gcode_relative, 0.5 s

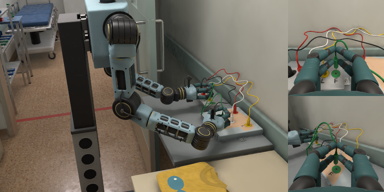R 473 -204 106, 70 71 0, 71 -70 1, 0, tips 19 -6 131, 19 9 131, -19 11 131, -19 -12 131. L 521 35 107, 100 0 0, 0 -100 -1, 0, tips 18 6 131, 19 -8 132, -19 -12 130, -19 11 130. Base. Camera -62 -1286 750, 17 89 -42, 98 -21 -5

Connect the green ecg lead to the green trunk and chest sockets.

T1 G91 G1 X1.5 Y1.6 Z-0.9 A0.0 B0.0 C0.0 S0.3
T2 G91 G1 X1.5 Y0.0 Z-0.7 A-0.3 B0.2 C0.1 S0.5
